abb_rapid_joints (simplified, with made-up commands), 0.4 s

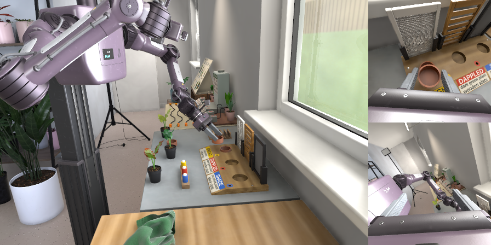R joints 40 58 -17 113 -61 56 -97, 405 -105 562, -21 97 -7, 91 17 -38, 110. L joints 52 61 -108 105 15 -37 -97, 500 232 90, 73 -10 -68, -13 -99 0, 54. Torso joints 940. Base. Camera 700 -906 522, -29 91 -30, 96 29 -5
T_ROB_R: MoveAbsJ [39.8,58.0,-16.6,112.8,-61.0,56.2,-96.8], v10, fine, tool0;
T_ROB_R: g_MoveTo 110.0;
T_ROB_L: MoveAbsJ [51.9,61.0,-108.1,104.5,14.9,-37.4,-96.7], v10, fine, tool0;
T_ROB_L: g_MoveTo 54.1;
Set_torso [940.5];
Set_base [0.0,0.0,0.0];

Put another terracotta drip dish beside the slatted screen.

T_ROB_R: MoveAbsJ [39.7,58.1,-16.4,112.9,-60.9,56.2,-96.7], v10, fine, tool0;
T_ROB_L: MoveAbsJ [54.0,47.5,-104.2,93.6,5.4,-33.7,-95.7], v300, fine, tool0;
T_ROB_L: g_MoveTo 51.6;
Set_base [-0.1,0.0,0.0];
